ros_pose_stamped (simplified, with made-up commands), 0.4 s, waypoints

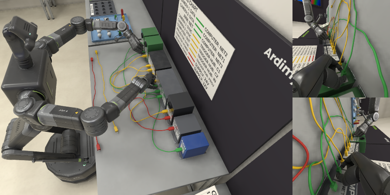R 679 -70 931, 70 3 -72, -6 100 -2, 2, tips 17 36 124, 16 60 125, 6 45 63, -10 43 56, -22 42 51. L 680 280 930, 69 -6 -72, 9 100 1, 2, tips 17 -35 124, 16 -59 125, 7 -45 63, -10 -43 56, -22 -42 51. Base. Camera 443 -815 1777, 15 61 -78, 97 -23 0
right_pose: {position: {x: 0.6792, y: -0.0700, z: 0.9307}, orientation: {x: -0.030, y: 0.926, z: 0.004, w: 0.376}}
right_gripper: {position: 0.0017}
right_thumb: {thumb_x: 0.0172, thumb_y: 0.0355, thumb_z: 0.1238}
right_index: {index_x: 0.0156, index_y: 0.0597, index_z: 0.1250}
right_middle: {middle_x: 0.0062, middle_y: 0.0447, middle_z: 0.0628}
right_ring: {ring_x: -0.0099, ring_y: 0.0425, ring_z: 0.0559}
right_little: {little_x: -0.0218, little_y: 0.0415, little_z: 0.0508}
left_pose: {position: {x: 0.6801, y: 0.2805, z: 0.9298}, orientation: {x: 0.043, y: 0.927, z: -0.012, w: 0.373}}
left_gripper: {position: 0.0023}
left_thumb: {thumb_x: 0.0167, thumb_y: -0.0346, thumb_z: 0.1236}
left_index: {index_x: 0.0160, index_y: -0.0587, index_z: 0.1249}
left_middle: {middle_x: 0.0067, middle_y: -0.0452, middle_z: 0.0630}
left_ring: {ring_x: -0.0099, ring_y: -0.0432, ring_z: 0.0560}
left_little: {little_x: -0.0220, little_y: -0.0416, little_z: 0.0511}
base: {forward: 0.0000, left: 0.0000, turn_left: 0.000}

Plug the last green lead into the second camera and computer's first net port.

right_pose: {position: {x: 0.6881, y: -0.0738, z: 0.9317}, orientation: {x: -0.052, y: 0.925, z: -0.007, w: 0.377}}
right_gripper: {position: 0.0000}
right_thumb: {thumb_x: 0.0198, thumb_y: 0.0670, thumb_z: 0.1088}
right_index: {index_x: 0.0226, index_y: 0.0277, index_z: 0.1080}
right_middle: {middle_x: 0.0061, middle_y: 0.0443, middle_z: 0.0636}
right_ring: {ring_x: -0.0100, ring_y: 0.0422, ring_z: 0.0562}
right_little: {little_x: -0.0210, little_y: 0.0408, little_z: 0.0517}
left_pose: {position: {x: 0.6904, y: 0.2825, z: 0.9314}, orientation: {x: 0.069, y: 0.924, z: -0.004, w: 0.376}}
left_gripper: {position: 0.0000}
left_thumb: {thumb_x: 0.0185, thumb_y: -0.0659, thumb_z: 0.1088}
left_index: {index_x: 0.0223, index_y: -0.0268, index_z: 0.1081}
left_middle: {middle_x: 0.0067, middle_y: -0.0455, middle_z: 0.0631}
left_ring: {ring_x: -0.0100, ring_y: -0.0433, ring_z: 0.0556}
left_little: {little_x: -0.0217, little_y: -0.0416, little_z: 0.0512}
base: {forward: -0.0003, left: 0.0000, turn_left: 0.000}
